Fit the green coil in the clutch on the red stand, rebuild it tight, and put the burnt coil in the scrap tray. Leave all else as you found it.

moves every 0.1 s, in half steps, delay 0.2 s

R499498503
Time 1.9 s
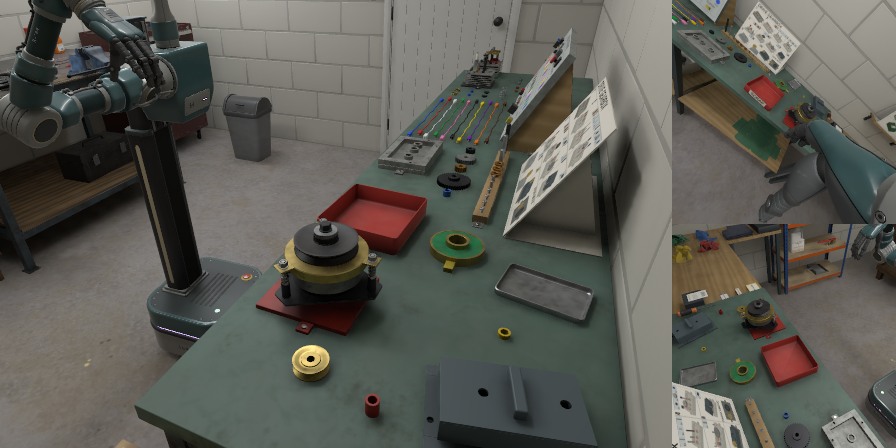C530 R392552491500600501593501465096t515488623i521606624m504606625r487607622l472604602e328573494

hold
Ri501500500r500489501l500498501
Ri502500500m501500500r500458494l502476507
Ri502500500m502500500r502437467l506446496
Rm502500500r503449447l507439468
Rr502477457l505461455
Rl501489465
Rr500500496l500500486
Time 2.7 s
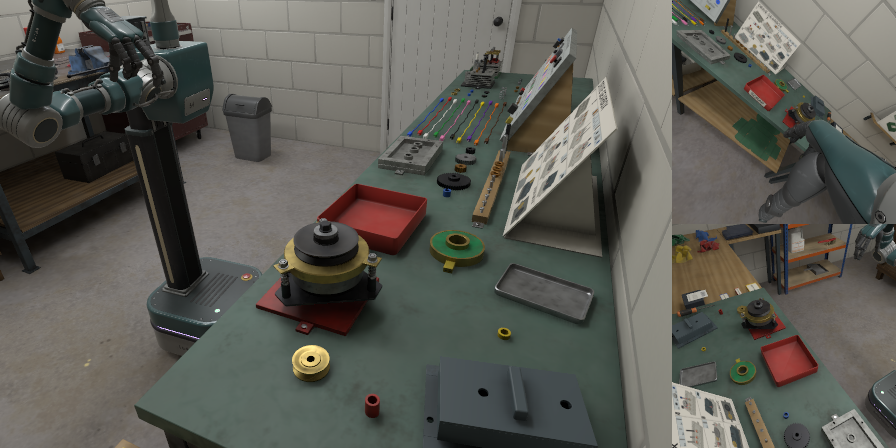C530 R392552491500600501593501465096t515488623i523605624m506606625r489543591l477550598e328573494

Rr500500498l500502495
R499496503r500500498l500501497
R499490503r500500498e498494501
R500478504r500500498l501500498e496482502
R500466504r500500498e496470502
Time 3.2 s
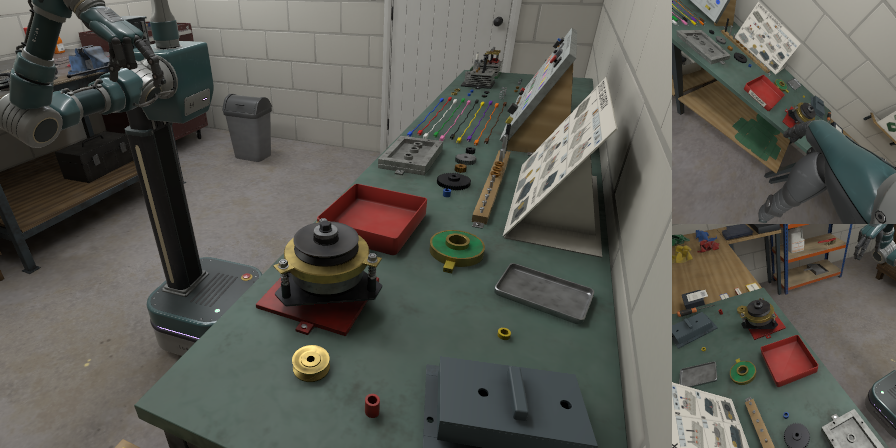C530 R392552491500600501593501465096t515488623i523606624m506606625r490540569l478539561e328573494

R500458504e498462501
R499450503r500501499e500456500
R499442503r500501499e502450499
R499444503e502450499
R499450503e500456500
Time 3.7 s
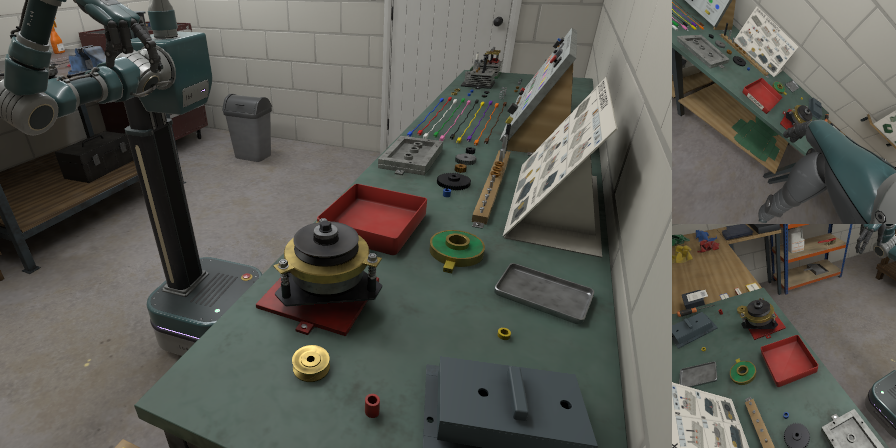C530 R392544491500600501593501465096t515488623i523606624m506606625r490540567l479539560e328564494

R499458503e496462502
R499454503e498458501
R500456504e498460501
R500456504e498462501
R500460504e496464502
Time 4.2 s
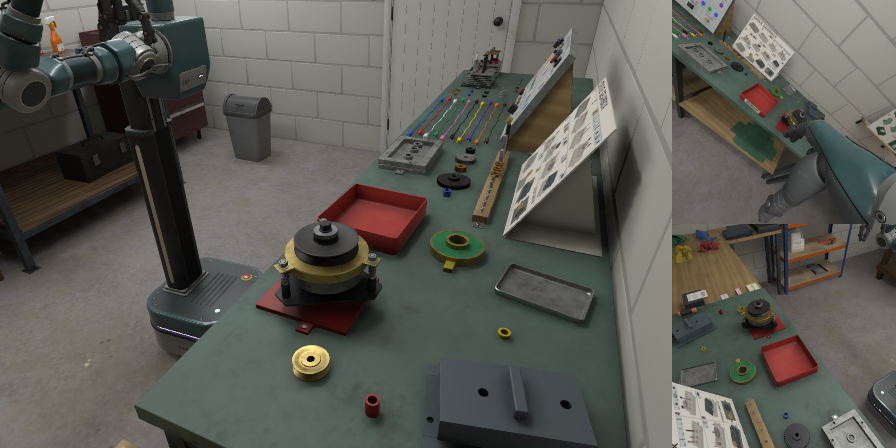C530 R392531491500600501594501465096t515488623i523606624m506606625r490540566l479539560e328552493

R499456503e498460501
R499456503e498462501
R499458503e498462501
R499460503e496464502
R499458503e496462502
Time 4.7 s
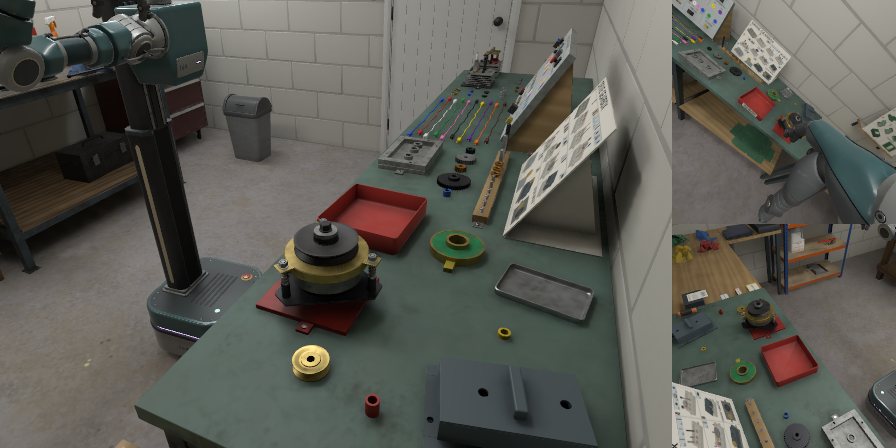C530 R392520491500600501593501465096t515488623i523606624m506606625r490540566l479539560e328541493

R500456504e496462502
R500456504e498462501
R500460504e498464501
R499462503e496466502
R499460503e496464502
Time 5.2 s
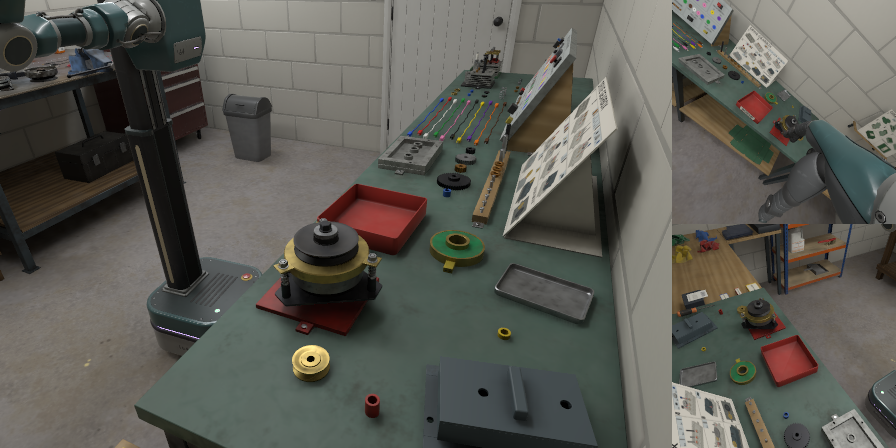C530 R392510491500600501593501465096t515488623i523606624m506606625r490540566l479539560e328531493

R499456503e498462501
R500458504e498464501
R500466504e496470502
R500476504e492478502
R497486504e492490502
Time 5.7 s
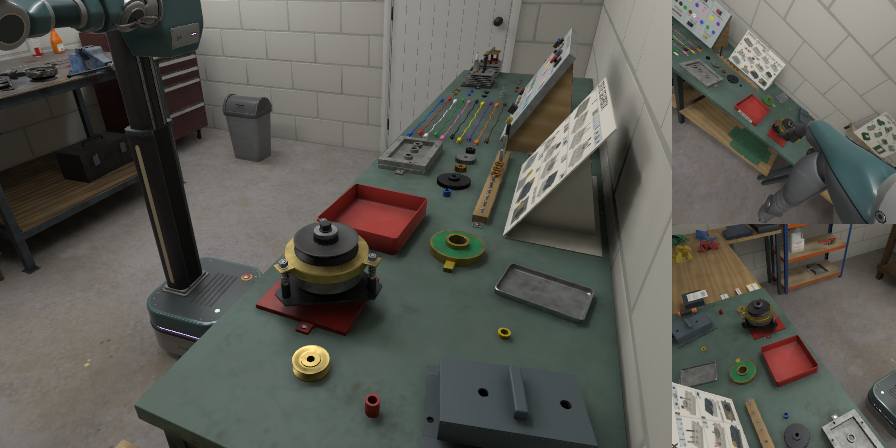C530 R392500491500600501593501465096t515488623i523606624m506606625r490540566l479539560e328521493

hold
R499498503
hold
hold
hold
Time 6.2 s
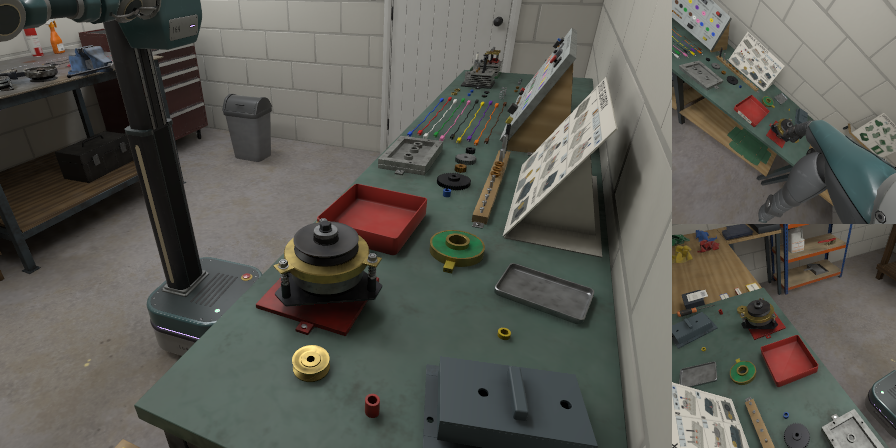C530 R392497491500600501593501465096t515488623i523606624m506606625r490540566l479539560e328517494

hold
R500500504
R504500503
R508504503
R514506502498502501500
R517510503
R522512505498502501500
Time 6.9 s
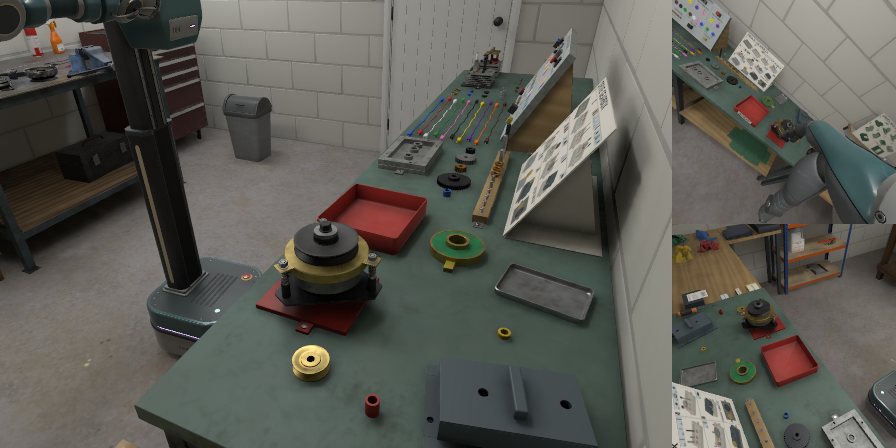C530 R393497491500600501594501465096t515488623i523606624m506606625r490540566l479539560e328517494

R527514505500502500500
R530516503498504501500
R532520502
R535524503498504501500
R538526506
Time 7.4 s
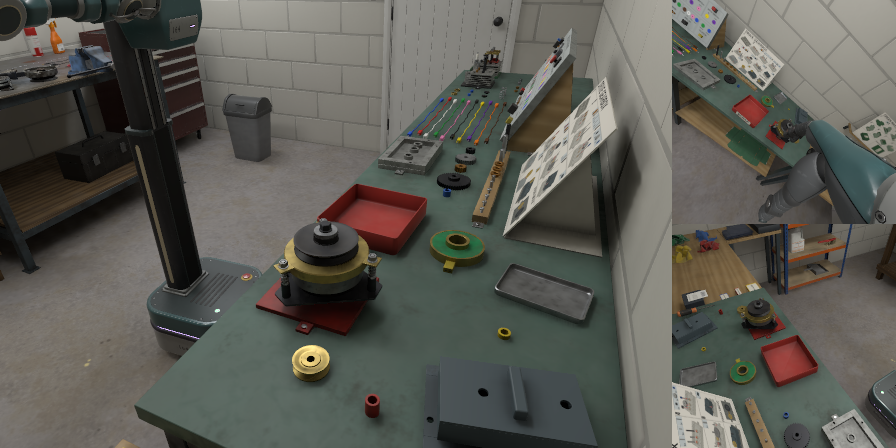C530 R399501490499600500593501462096t515488623i523606624m506606625r490540566l479539560e328517493

R541528507497502499500e502502499
R541532507496502500500e502502499
R541534507496502500500e502502499
R542538508496502500500e502500499
R541540511496502500500e502500499
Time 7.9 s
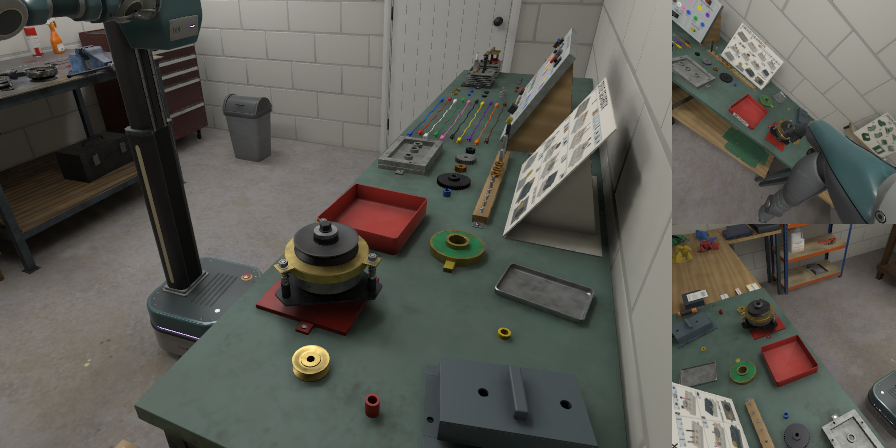C530 R408508491498600498592501460096t515488623i523606624m506606625r490540566l479539560e330516493

R542542513e502500499
R540546514497500499500e502502499
R538548515497500499500e501502502
R535550516496500500500e501502502
R534550519496498500500e502502499
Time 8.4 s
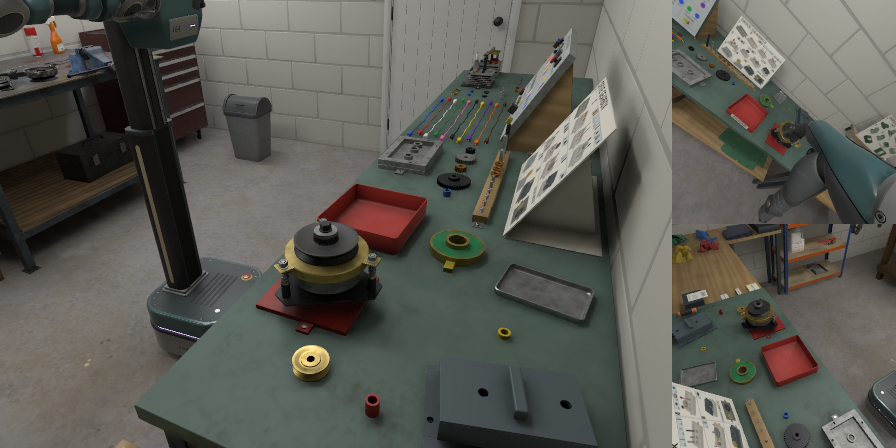C530 R419518492497600495591500459096t515488623i523606624m506606625r490540566l479539560e331515492

R530552521e502504499
R528552522499496498500e500506500
R524554522499496498500e498510501
R520554523499496498500
R517552525499496498500
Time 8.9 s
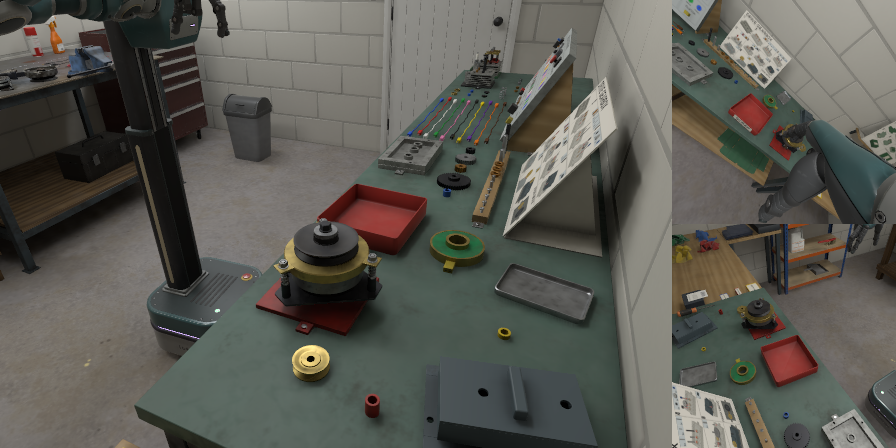C530 R428532496497600492592499460096t515488623i523606624m506606625r490540566l479539560e332515492

R513552527500496500500
R511552528502494499500
R510550529502494499500
R507546528502494499500e494500501
R502544528504496498500e494504501
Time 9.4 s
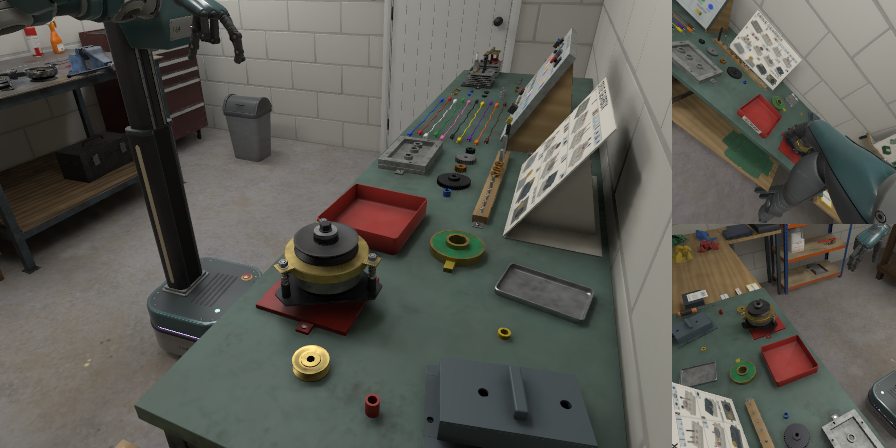C530 R433545501498600492593499464096t515488623i523606624m506606625r490540566l479539560e333516492

R501542529504496498500e492508502
R498540528504496500500e492512502
R497534526504494500500e492508502
R497532526504496500500e490508503
R496528524504496498500e491506504
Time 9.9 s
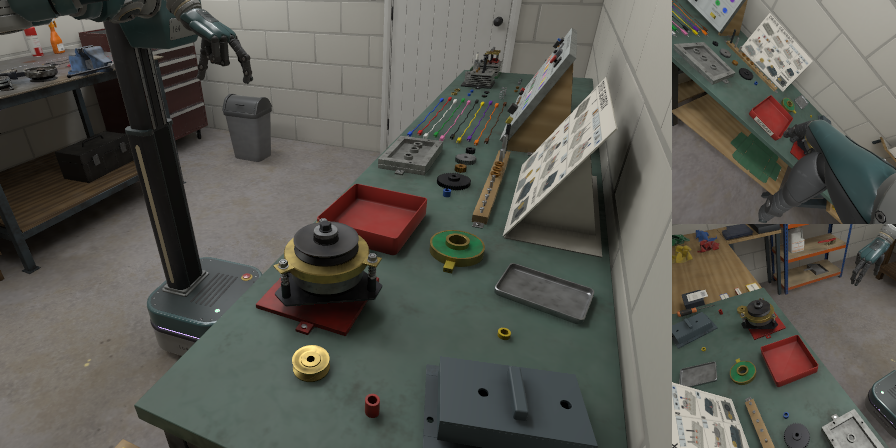C530 R434557508499600495595499468096t515488623i523606624m506606625r490540566l479539560e333517492

R497526521504496498500e490506503
R496520520504496498500e492506502
R495518518504498500500e492506502
R496512515e494506501
R497510512e494504501
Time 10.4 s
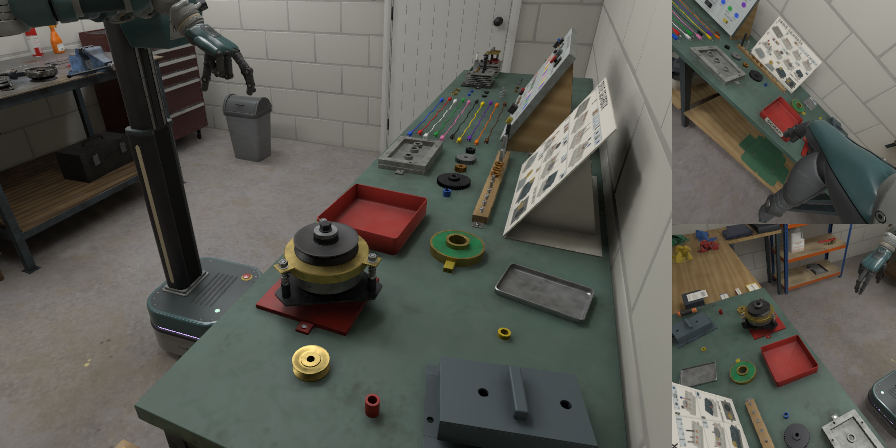C530 R433564513500600498596500472096t515488623i523606624m506606625r490540566l479539560e332518492

R498506510500498500500e494504501
Re494502501
Re492502502
Re494502501
Re494504501
